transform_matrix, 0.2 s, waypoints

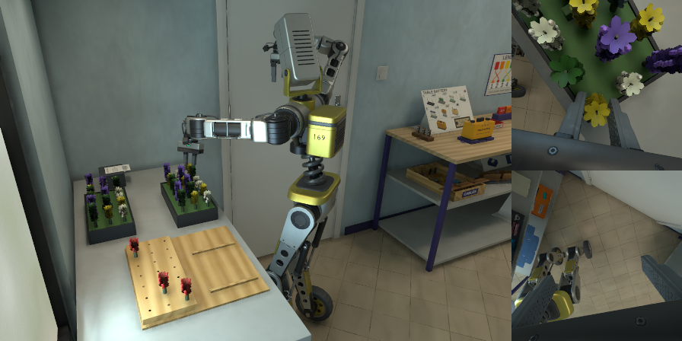R 297 -358 475, 0 0 -100, 0 -100 0, 110. L 531 108 121, -3 26 -97, 100 9 0, 28. Base. Camera -467 1410 839, 41 -81 -41, -89 -45 0
right matrix: 1.000 0.001 0.001 0.297 0.001 -1.000 -0.001 -0.358 0.001 0.001 -1.000 0.475; gripper: 0.110
left matrix: -0.091 0.995 -0.027 0.531 0.962 0.095 0.258 0.108 0.259 -0.002 -0.966 0.121; gripper: 0.028
base: 0.000 0.000 0.000

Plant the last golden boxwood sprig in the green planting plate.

left matrix: -0.091 0.996 -0.025 0.531 0.961 0.094 0.258 0.108 0.260 -0.001 -0.966 0.115; gripper: 0.000
